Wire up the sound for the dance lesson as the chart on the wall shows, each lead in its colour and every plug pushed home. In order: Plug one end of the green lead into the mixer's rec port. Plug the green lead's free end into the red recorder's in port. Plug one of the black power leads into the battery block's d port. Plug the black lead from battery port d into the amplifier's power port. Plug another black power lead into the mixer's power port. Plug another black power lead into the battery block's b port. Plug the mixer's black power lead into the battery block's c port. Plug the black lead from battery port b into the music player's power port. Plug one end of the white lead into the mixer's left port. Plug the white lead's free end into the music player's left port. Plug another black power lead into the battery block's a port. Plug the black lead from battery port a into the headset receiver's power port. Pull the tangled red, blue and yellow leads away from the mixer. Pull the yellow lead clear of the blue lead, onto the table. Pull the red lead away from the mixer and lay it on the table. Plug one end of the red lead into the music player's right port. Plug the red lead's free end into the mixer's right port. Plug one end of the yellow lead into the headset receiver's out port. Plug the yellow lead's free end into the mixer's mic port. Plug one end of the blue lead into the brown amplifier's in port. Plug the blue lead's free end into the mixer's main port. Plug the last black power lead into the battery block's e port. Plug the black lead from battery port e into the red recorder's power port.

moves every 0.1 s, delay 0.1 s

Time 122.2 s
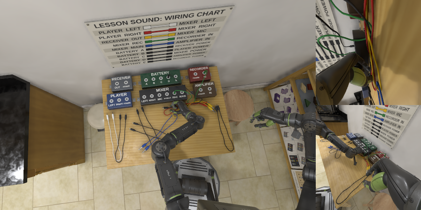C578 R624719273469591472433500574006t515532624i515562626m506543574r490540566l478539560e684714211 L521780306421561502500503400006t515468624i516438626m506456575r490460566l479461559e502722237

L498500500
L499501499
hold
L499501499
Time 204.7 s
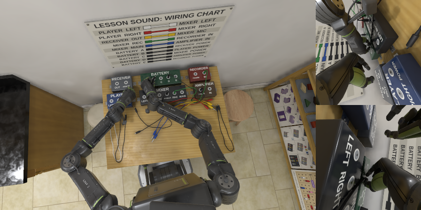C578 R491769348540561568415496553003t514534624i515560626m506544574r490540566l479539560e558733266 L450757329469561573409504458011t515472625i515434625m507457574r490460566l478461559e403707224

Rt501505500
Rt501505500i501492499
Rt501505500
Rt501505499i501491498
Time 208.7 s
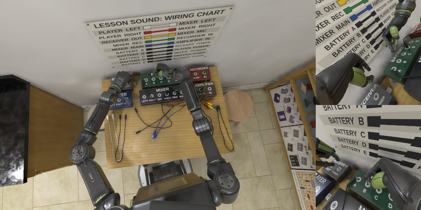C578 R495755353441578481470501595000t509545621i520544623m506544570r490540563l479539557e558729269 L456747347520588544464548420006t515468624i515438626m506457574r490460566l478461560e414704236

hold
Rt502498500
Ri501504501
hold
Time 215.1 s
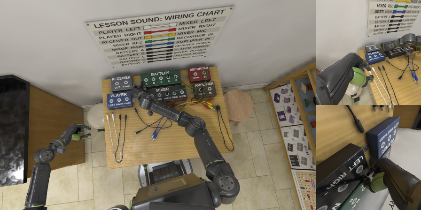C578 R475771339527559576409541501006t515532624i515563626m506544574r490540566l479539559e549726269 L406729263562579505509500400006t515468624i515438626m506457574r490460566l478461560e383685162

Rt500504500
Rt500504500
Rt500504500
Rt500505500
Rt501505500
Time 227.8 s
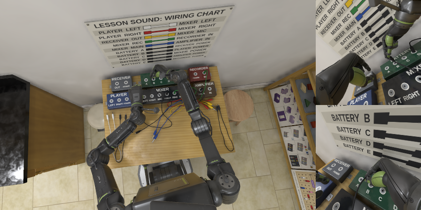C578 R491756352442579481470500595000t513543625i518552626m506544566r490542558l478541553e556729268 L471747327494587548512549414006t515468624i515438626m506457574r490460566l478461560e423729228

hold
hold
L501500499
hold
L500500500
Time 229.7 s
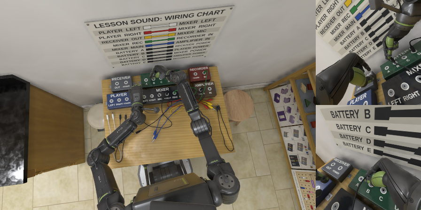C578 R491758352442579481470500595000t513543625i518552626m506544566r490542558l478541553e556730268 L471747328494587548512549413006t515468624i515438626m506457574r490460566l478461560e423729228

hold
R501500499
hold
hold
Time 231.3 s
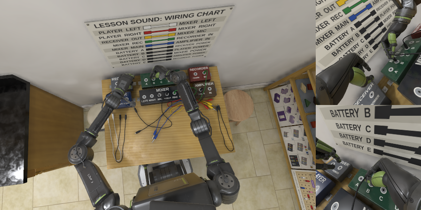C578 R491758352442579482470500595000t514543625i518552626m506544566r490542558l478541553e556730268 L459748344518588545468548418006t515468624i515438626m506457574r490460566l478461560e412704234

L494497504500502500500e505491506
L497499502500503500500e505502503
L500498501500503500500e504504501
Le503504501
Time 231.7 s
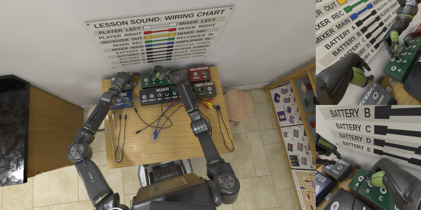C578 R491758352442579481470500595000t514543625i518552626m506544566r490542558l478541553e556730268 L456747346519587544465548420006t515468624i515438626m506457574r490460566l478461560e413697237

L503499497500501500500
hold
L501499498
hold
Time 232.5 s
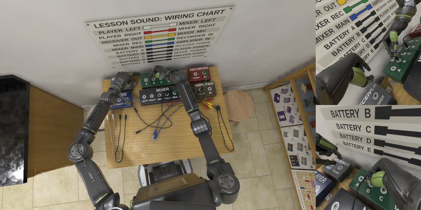C578 R491758352442579481469500595000t514543625i518552626m506544566r490542558l478541553e556730268 L456748346520588544464548420006t515468624i515438626m506457574r490460566l478461560e413698237

R503489493502495494500i500491497
R504490491504492491500
R505492488506489488500
R506493486508486485500
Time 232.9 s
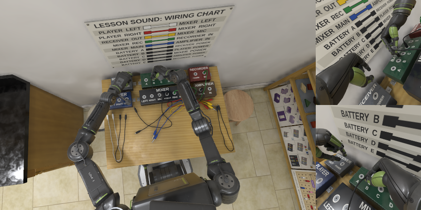C578 R493755349453586480461500592000t513543625i516552626m506544566r490542558l478541553e557729268 L456748346520588544464548420006t515468624i515438626m506457574r490460566l478461560e413698237

R508495486511484482500
R510497488514482480500
R510500490515481480500
R508502492517481481500
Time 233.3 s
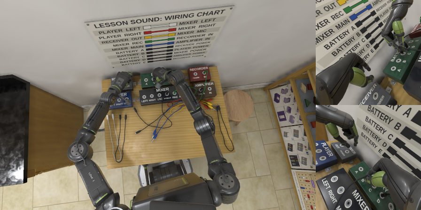C578 R497754344483598489439498579000t513543625i516552626m506544566r490542558l478541553e561728270 L456748346520588544464548420006t515468624i515438626m506457574r490460566l478461560e413698237

R506503495519480482500
R504505498520480484500
R502506500521480485500
R498508501523480487500
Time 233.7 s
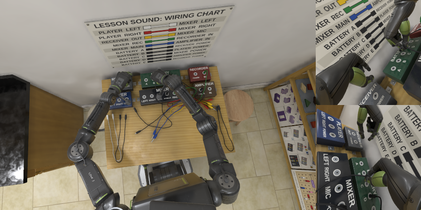C578 R500756344509598517418498557000t513543625i516552626m506544566r490542558l478541553e565729270 L456748346520588544464548420006t515468624i515438626m506457574r490460566l478461560e413698237

R494509502524481489500
R491511501523482491500
R489511500523482493500
R487512499521483496500
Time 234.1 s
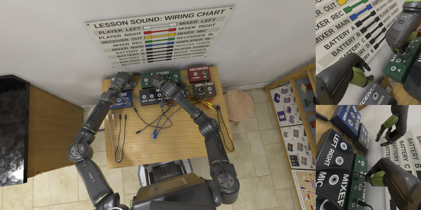C578 R498760346514584553405498530000t513543625i516552626m506544566r490542558l478541553e569732267 L456748346520588544464548420006t515468624i515438626m506457574r490460566l478461560e413698237

R488511498518486498500
R490510498515490498500
R492509498511492499500
R493508498508494500500
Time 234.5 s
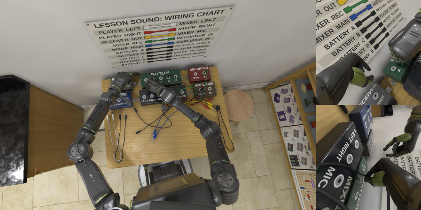C578 R492765347505567574401497510000t513543625i516552626m506544566r490542558l478541553e572736263 L456748346520588544464548420006t515468624i515438626m506457574r490460566l478461560e414698237

R496508498505496500500
R498505497503498500500
R500501498
hold
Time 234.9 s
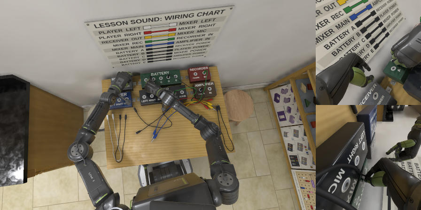C578 R490768347502561579400497504000t513543625i516552626m506544566r490542558l478541553e572738262 L456748346520588544464548420006t515468624i515438626m506457574r490460566l478461560e414698237

hold
hold
R500501499
R500503499t502506498i501494498m500500501r500499501
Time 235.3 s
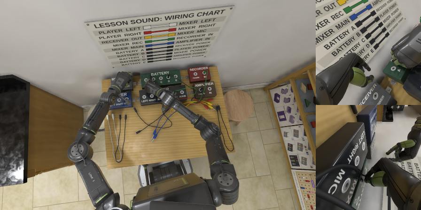C578 R490768347502562579400497505000t513543625i516552626m506544566r490542558l478541553e572738262 L456748346520588544464548420006t515468624i515438626m506457574r490460566l478461560e414698237

Rt502497500i500502500m500499504r500499504l501498503
Rt502490500i499510500m500500506l500499503
Rt502488499i499511499m500500506l500500503
R501498499t501496500i500503500m500500504r500500502l500500503
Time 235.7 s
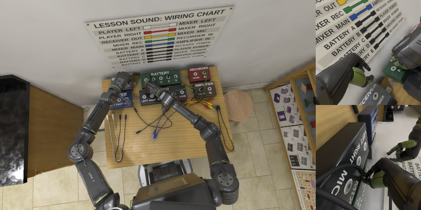C578 R490769347502562579400497505000t515537625i516557626m506544571r490541562l478539556e571738262 L456748346520588544464548420006t515468624i515438626m506457574r490460566l478461560e414698237

R501495499t500496499i499503500r500500502l500500502
R501490499t500499500r500500502
R501486499r500500502l501500501
R501485499i500501500
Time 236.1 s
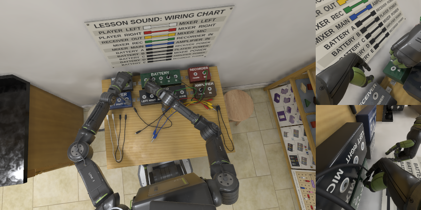C578 R490767347502562579400497504005t515532624i515561625m506543574r490541564l478540559e572738262 L456748346520588544464548420006t515468624i515438626m506457574r490460566l478461560e414698237

R500484499r500499501
R500484499r500499501
R500487499
R500491500
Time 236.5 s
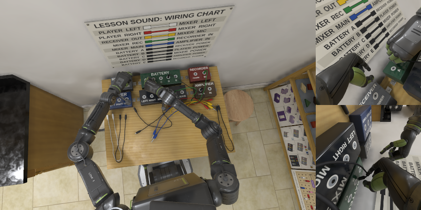C578 R490760347501562579400497504006t515532624i516562625m506543574r490540566l479539559e573736263 L456748346520588544464548420006t515468624i515438626m506457574r490460566l478461560e414698237

R501495500
hold
hold
hold
R500499498
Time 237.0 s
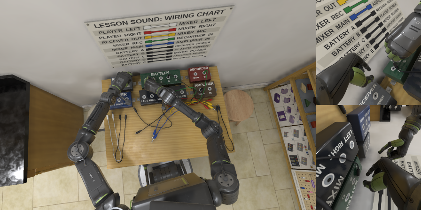C578 R490759347502562579400497505006t515532624i516562625m506543574r490540566l479539559e573735264 L456748346520588544464548420006t515468624i515438626m506457574r490460566l478461560e414698237

R496499498500505500500
R492499497500510500500
R488499496500515500500
R487500495500518500500
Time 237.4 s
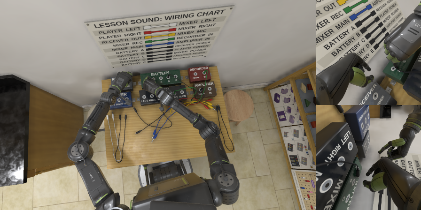C578 R489759347507562578401497512006t515532624i516562625m506543574r490540566l479539559e569737263 L456748346520588544464548420006t515468624i515438626m506457574r490460566l478461560e414698237

R487499496500519500500
R488499496500517500500
R490499496500514500500
R493499497501511499500e478495499
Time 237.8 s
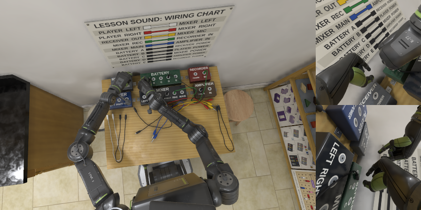C578 R484759345527562574407496537006t515532624i516562625m506543574r490540566l479539559e553741258 L456748346520588544464548420006t515468624i515438626m506457574r490460566l478461560e414698237

R494498498501508500500e485493502
R496498498500506500500e489494503
Re494496503
R501499499500501500500
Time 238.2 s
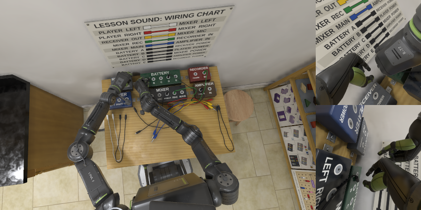C578 R481759344537562569413496549006t515532624i516562625m506543574r490540566l479539559e546739257 L456748346520588544464548420006t515468624i515438626m506457574r490460566l478461560e414698237

hold
R501499499
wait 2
R501499500
R502500500
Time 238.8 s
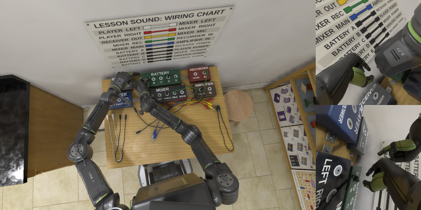C578 R481759344538562569414497550006t515532624i516562625m506543574r490540566l479539559e546739258 L456748346520588544464548420006t515468624i515438626m506457574r490460566l478461560e414698237

hold
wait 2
R501500499
R501502500
R501504500500501500500
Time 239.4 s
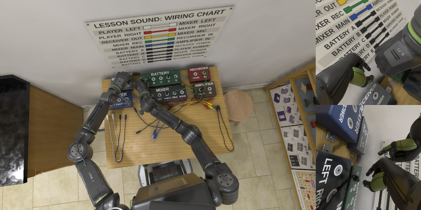C578 R481760345538562569414497550006t515532624i516562625m506543574r490540566l479539559e546739258 L456748346520588544464548420006t515468624i515438626m506457574r490460566l478461560e413698237

R501504499e500497503
R501504499e501496504
R502504500e501497503
R502505500e500498502
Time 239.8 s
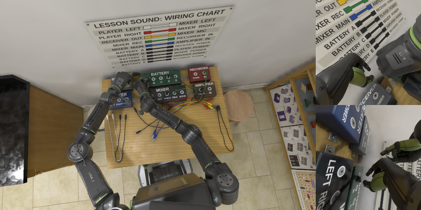C578 R481762345538562569414497551006t515532624i516562625m506543574r490540566l479539559e546738258 L456748346520588544464548420006t515468624i515438626m506457574r490460566l478461560e414698237

R501505500e500498502
R501504499500501500500e499498502
R501504499
R501504500
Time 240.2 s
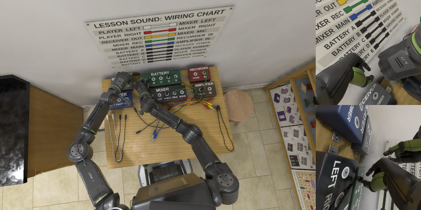C578 R481765345539562568414497552006t515532624i516562625m506543574r490540566l479539559e547738259 L456748346520588544464548420006t515468624i515438626m506457574r490460566l478461560e414698237

R501504499
R501504499
R501505499
R501505499
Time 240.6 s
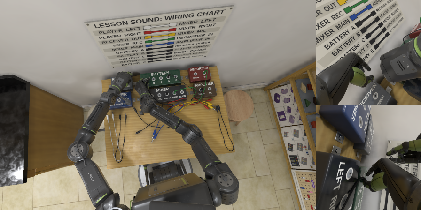C578 R481767345539562568415497552006t515532624i516562625m506543574r490540566l479539559e547738258 L456748346520588544464548420006t515468624i515438626m506457574r490460566l478461560e414698237

R501504499
R501504499
R501504499
R501504499
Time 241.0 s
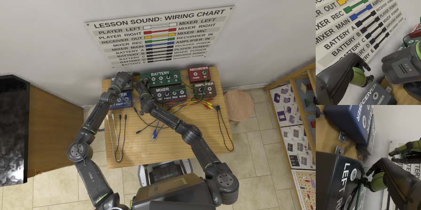C578 R481769345539562568415497552006t514532624i516562625m506543574r490540566l479539559e546738258 L456748346520588544464548420006t515468624i515438626m506457574r490460566l478461560e414698237

R502505499e501497503
Rt503500500
R501499500500500500500
Rt504500500
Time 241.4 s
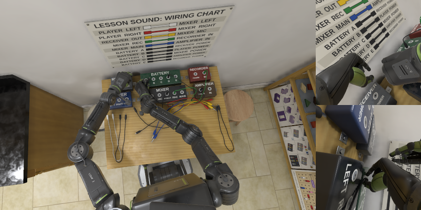C578 R481769345539561569415496552006t513532624i515561625m506543574r490540566l479539559e546738259 L456747346520587544464548420006t515468624i515438626m506457574r490460566l478461560e414698237

Rt504500500
R502500499
Rt505501500
hold
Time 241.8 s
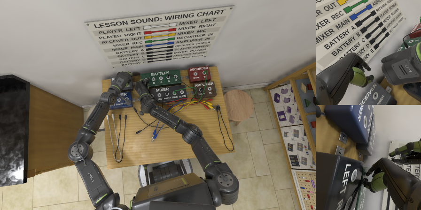C578 R481769345539561569414496552006t514531624i516561625m506543574r490540566l479539559e546738259 L456748346520588544464548420006t515468624i515438626m506457574r490460566l478461560e414698237

Rt505501500
R502501498
R502502498t504503500i500498500
R502503498t502505500i500496500
Ri500495500
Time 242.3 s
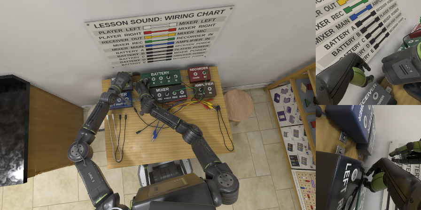C578 R481769345539561569414496552005t514532624i516561625m506543574r490540566l479539559e547738259 L456748346520588544464548420006t515468624i515438626m506457574r490460566l478461560e414698237

Rt502505500i501495500
Rt502505500i501493500
R502503499498501500500t501505500i501492499
Rt501505500i501491499
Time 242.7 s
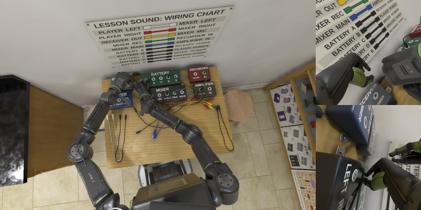C578 R481769345539561569414496551000t514537624i516558627m506543574r490540566l479539559e547738258 L456748346520587544464548420006t515468624i515438626m506457574r490460566l478461560e414698237

R503503499499500500500t501505500i502490498
Rt501501500
R503503499t502506498i502491497
Rt502510497i502487496m500500498r500500498l500500498
